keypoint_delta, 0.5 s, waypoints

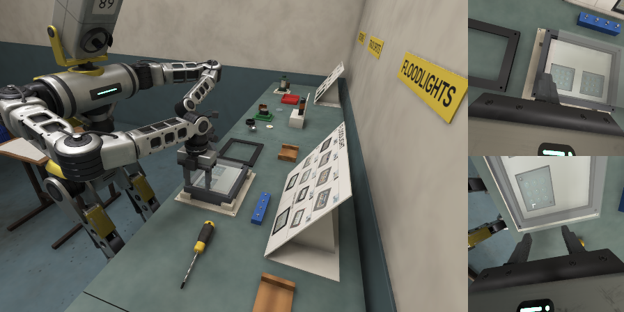R -99 480 634, -1 100 -3, 95 0 -32, 60. L -53 477 828, 55 82 -17, -31 2 -95, 0. Base. Camera 566, 2 50 86, 100 -4 0

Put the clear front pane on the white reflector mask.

R502506521508501503499500506 L500506514497499491500500500 B500500500
